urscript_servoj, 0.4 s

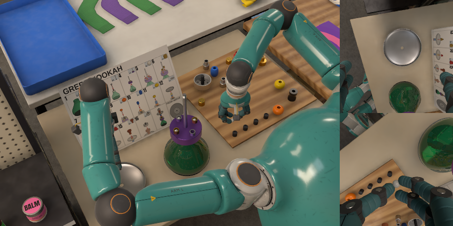R joints 135 38 -73 121 -75 95 -118, 335 13 201, 12 -10 -99, 62 78 0, 2, tips 0 -11 145, 12 11 147, -12 5 145. L joints 131 103 -81 103 -70 103 10, 453 404 274, 1 0 -100, 93 -36 0, 126, tips 0 75 145, 12 -74 147, -12 -74 147. Torso joints 348. Base. Camera -228 661 1231, 53 -37 -76, -63 -78 -5
servoj([2.3516, 0.6605, -1.2684, 2.1155, -1.3016, 1.6551, -2.0633]) # right
rq_move(251) # right
set_thumb([0.000, -0.011, 0.145]) # right
set_index([0.012, 0.011, 0.147]) # right
set_middle([-0.012, 0.005, 0.145]) # right
servoj([2.2931, 1.7993, -1.4183, 1.7992, -1.2299, 1.8023, 0.1712]) # left
rq_move(0) # left
set_thumb([0.000, 0.075, 0.145]) # left
set_index([0.012, -0.074, 0.147]) # left
set_middle([-0.012, -0.074, 0.147]) # left
set_torso([0.348])
set_base([0.000, 0.000, 0.0000])

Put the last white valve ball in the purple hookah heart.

servoj([2.4420, 0.4024, -1.2663, 1.7832, -1.3562, 1.7108, -2.3012]) # right
rq_move(255) # right
set_thumb([0.000, -0.008, 0.144]) # right
set_index([0.012, 0.004, 0.145]) # right
servoj([2.2917, 1.8000, -1.4193, 1.7996, -1.2297, 1.8002, 0.1703]) # left
set_base([0.000, 0.000, 0.0001])
